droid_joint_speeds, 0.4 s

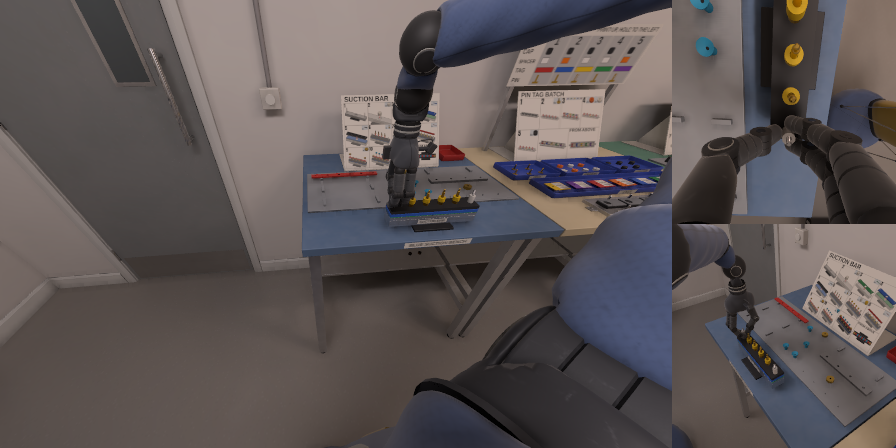R joints -12 128 18 128 -68 31 -14, 536 -452 78, -2 0 -100, -93 38 1, 2, tips 0 -14 176, 15 10 177, -15 12 178. Torso joints 460. Base. Camera 129 -47 429, 69 -36 -63, -47 -88 0

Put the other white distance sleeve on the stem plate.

[0.00, 0.01, 0.00, -0.01, 0.00, 0.01, -0.01, 0.88, 0.000, -0.012, 0.000, 0.000, 0.020, 0.003, 0.000, 0.017, 0.000, 0.000, 0.000, 0.000, 0.000]
